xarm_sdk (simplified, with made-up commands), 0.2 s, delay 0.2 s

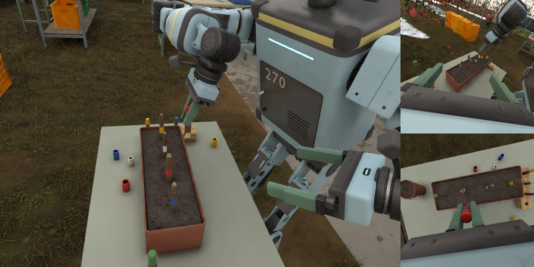R 429 -20 330, 32 -8 -94, -23 -97 1, 17. L 397 305 419, 36 -87 -35, -92 -38 1, 110. Base. Camera 701 493 706, -43 -69 -59, -88 47 9
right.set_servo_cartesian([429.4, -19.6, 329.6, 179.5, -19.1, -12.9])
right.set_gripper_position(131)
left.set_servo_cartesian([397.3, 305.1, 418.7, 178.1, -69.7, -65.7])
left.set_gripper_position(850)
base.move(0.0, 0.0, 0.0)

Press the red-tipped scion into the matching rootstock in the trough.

right.set_servo_cartesian([454.6, -9.3, 298.0, 179.6, -18.8, -14.4])
right.set_gripper_position(56)
left.set_servo_cartesian([397.0, 304.9, 419.4, 178.2, -69.8, -65.8])
base.move(0.1, 0.0, 0.0)
